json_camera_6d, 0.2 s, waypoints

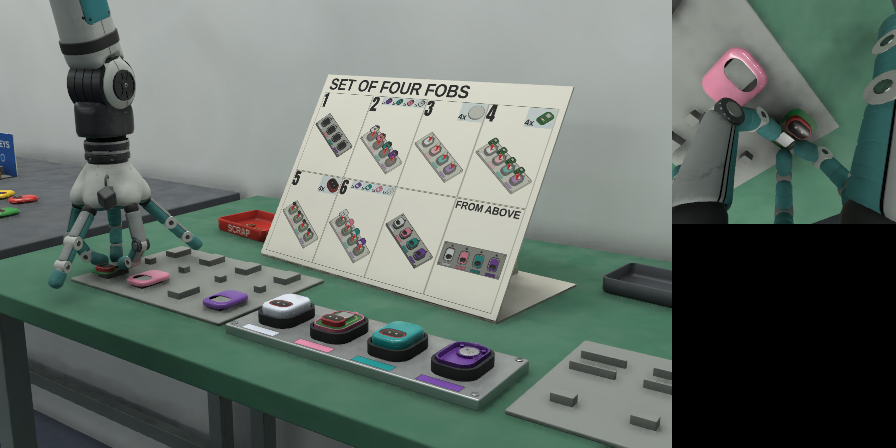R -308 58 1104, 1 97 25, -76 -15 63, 21, tips 0 -19 132, 113 -37 129, 11 15 133, -11 15 133, -113 -37 129. Base. Camera 1138, -1 -97 -24
{"arm": {"position": [-0.308, 0.058, 1.104], "rotation": [-0.649, 0.192, -0.736, -0.761, -0.154, 0.630], "gripper": 0.021, "thumb": [0.000, -0.019, 0.132], "index": [0.113, -0.037, 0.129], "middle": [0.011, 0.015, 0.133], "ring": [-0.011, 0.015, 0.133], "little": [-0.113, -0.037, 0.129]}, "base": [0.000, 0.000, 0.000]}

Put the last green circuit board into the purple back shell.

{"arm": {"position": [-0.308, 0.060, 1.104], "rotation": [-0.655, 0.192, -0.731, -0.755, -0.157, 0.636], "gripper": 0.018, "thumb": [0.000, -0.017, 0.132], "index": [0.112, -0.036, 0.130], "middle": [0.009, 0.012, 0.132], "ring": [-0.009, 0.012, 0.133], "little": [-0.113, -0.036, 0.129]}, "base": [0.000, 0.000, 0.000]}
